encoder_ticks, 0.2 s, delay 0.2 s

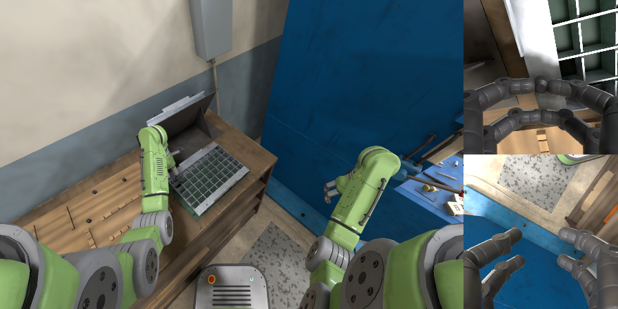R joints 35 -14 52 78 110 159 -2, 384 -410 107, 0 0 -100, 22 97 0, 40, tips 18 -28 146, 18 28 147, -18 28 147, -18 -28 147. L joints 10 18 10 82 126 139 146, 533 289 50, 2 1 -100, -86 -50 -2, 9, tips 18 12 130, 18 -13 130, -18 -5 129, -18 5 129. Torso joints 799. Base. Head 0 53. Camera 98 9 778, 60 0 -80, 0 -100 1
2449,1885,2642,2941,3298,3862,2021,40,18,-28,146,18,28,147,-18,28,147,-18,-28,147,2166,2247,2162,2980,3482,3629,3715,9,18,12,130,18,-13,130,-18,-5,129,-18,5,129,799,0,0,2048,2048,2656

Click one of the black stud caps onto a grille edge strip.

2448,1886,2641,2940,3298,3862,2021,40,18,-28,146,18,28,147,-18,28,147,-18,-28,147,2166,2250,2152,2976,3500,3605,3731,0,18,-5,118,18,15,108,-18,20,109,-18,-20,109,798,0,0,2048,2048,2656
